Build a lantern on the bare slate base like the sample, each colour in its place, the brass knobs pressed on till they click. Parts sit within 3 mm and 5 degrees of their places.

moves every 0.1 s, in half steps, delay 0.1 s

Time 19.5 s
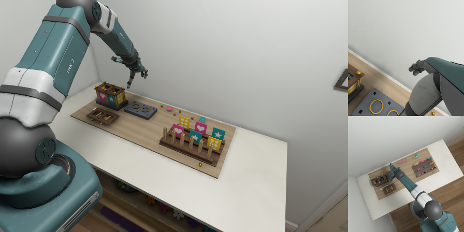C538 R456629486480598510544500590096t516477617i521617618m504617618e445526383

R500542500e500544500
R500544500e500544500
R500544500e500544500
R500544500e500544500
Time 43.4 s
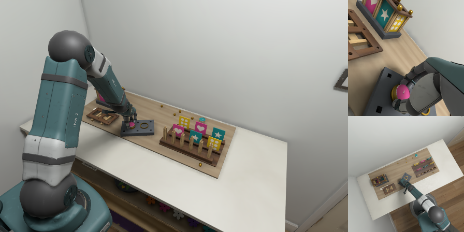C538 R451669445498600500519500598032t516522624i521569625m504569625e442544366

Rt500505499i500497499
Rt500502500i500499500m500499500
Rt500499500i500501500m500501500
Rt500497500i500504500m500504500
Rt500495500i500505500m500505500
Rt500491500i500510500m500509500
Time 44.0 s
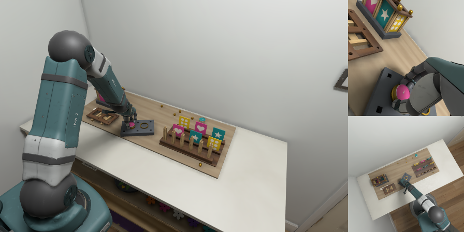C538 R451669445498600500519500598037t515520624i521571625m503572625e442544366

Rt500492500i500507500
Rt500497500m501504500
Rt500501500
hold
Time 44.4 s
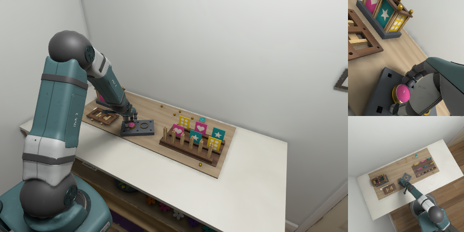C538 R451669445498600500519500598051t515513624i521579625m504579625e442544367

hold
hold
R501482498
R506462499t500497500i500503500m500503500
R528448507500504500500
